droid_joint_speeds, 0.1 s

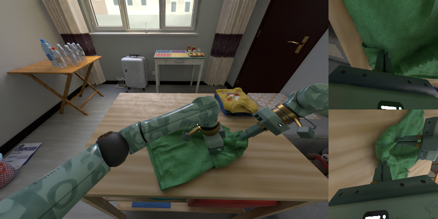R joints 107 75 -92 102 147 -87 46, 504 -315 75, 0 57 -82, 0 82 57, 3. L joints 84 -13 -68 73 103 -108 23, 471 -195 26, -11 -35 -93, 99 -2 -11, 3. Torso joints 164. Base. Head 0 39. Camera 236 0 425, 78 0 -63, 0 -100 0

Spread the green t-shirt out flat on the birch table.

[0.00, 0.00, 0.00, 0.00, 0.00, 0.00, 0.00, 1.00, 0.09, 0.03, 0.01, 0.11, 0.13, -0.08, 0.14, 1.00, 0.000, 0.000, 0.000, 0.00, 0.00, 0.00]
